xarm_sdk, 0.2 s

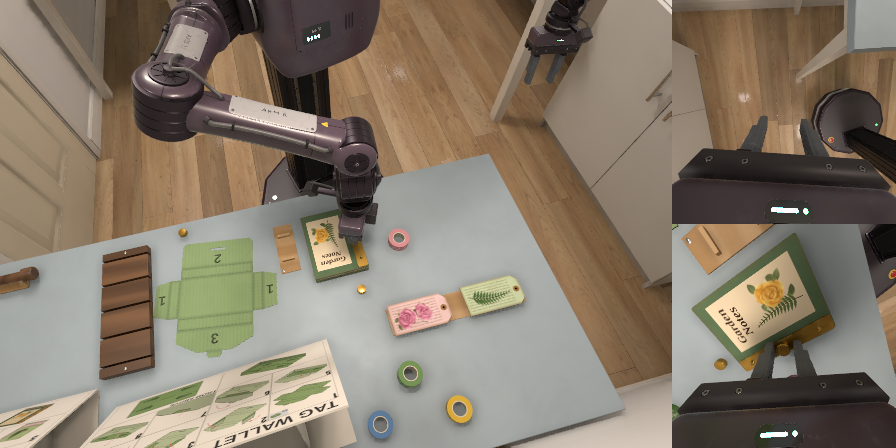R 484 -131 39, 0 0 -100, -78 63 0, 27. L 353 472 96, 19 -12 -98, -39 -92 4, 46. Base. Camera 843 -336 849, -43 19 -88, 47 88 -4
right.set_servo_cartesian([483.7, -131.5, 38.8, -180.0, 0.1, -128.8])
right.set_gripper_position(208)
left.set_servo_cartesian([353.3, 472.4, 96.3, 177.8, -12.5, -22.6])
left.set_gripper_position(356)
base.move(0.0, 0.0, 0.0)

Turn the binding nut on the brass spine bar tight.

right.set_servo_cartesian([484.1, -131.9, 40.2, -180.0, 0.1, -101.8])
left.set_servo_cartesian([353.4, 472.4, 96.4, 177.8, -12.5, -22.6])
base.move(0.0, -0.1, 0.0)
